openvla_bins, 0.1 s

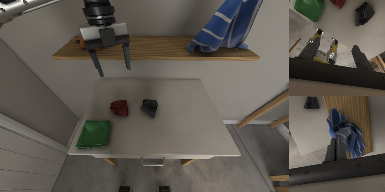R 289 -281 253, -23 35 91, 5 -93 37, 2. L -95 -88 331, 6 75 66, 91 -31 27, 77. Base. Head 0 49. Camera 1344, 0 -66 -75

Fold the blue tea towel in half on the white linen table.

125 127 122 129 124 132 0 128 128 128 128 128 128 179 128 128 128 128 128
